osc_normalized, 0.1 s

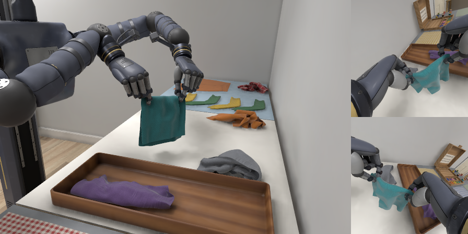R 520 -10 191, 25 21 -95, 89 -43 14, 0, tips 16 40 123, 16 55 124, 6 45 63, -10 43 56, -22 42 51. L 580 92 185, -4 -32 -95, -84 53 -14, 0, tips 15 -39 123, 17 -55 124, 7 -45 63, -10 -43 56, -22 -42 51. Base. Camera 888 -612 401, -39 86 -34, 90 43 4

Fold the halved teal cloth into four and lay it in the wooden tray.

[0.000, 0.000, 0.000, 0.000, 0.000, 0.000, 1.00, 0.000, 0.000, 0.000, 0.000, 0.000, 0.000, 0.000, 0.000, 0.000, 0.000, 0.000, 0.000, 0.000, 0.000, 0.000, 0.000, 0.000, 0.000, 0.000, 0.000, 0.000, 1.00, 0.000, 0.000, 0.000, 0.000, 0.000, 0.000, 0.000, 0.000, 0.000, 0.000, 0.000, 0.000, 0.000, 0.000, 0.000, 0.000, 0.000, 0.000]
